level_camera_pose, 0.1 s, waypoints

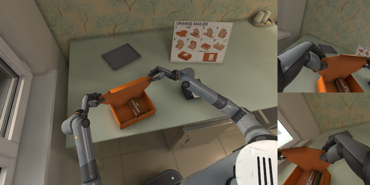R 82 761 600, -82 46 -35, -43 -8 90, 3, tips 17 38 124, 25 59 124, 6 55 125, -13 54 122. L -194 761 458, 75 45 49, 51 9 -86, 4, tips 17 -36 124, 24 -58 125, 6 -55 125, -13 -55 121. Base. Camera 1938, 1 84 55, 100 -2 0
R520690400418546465457492590003t500500500i500500500m500500500r500500500 L452690364575545549551509414004t500500500i500500500m500500500r500500500 B500500500

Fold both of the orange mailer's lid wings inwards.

R521690400418545465457492590000t500503500i500496500m500496500r500498500 L451690365574545549551509414001t500496500i500505500m500502500r500504500
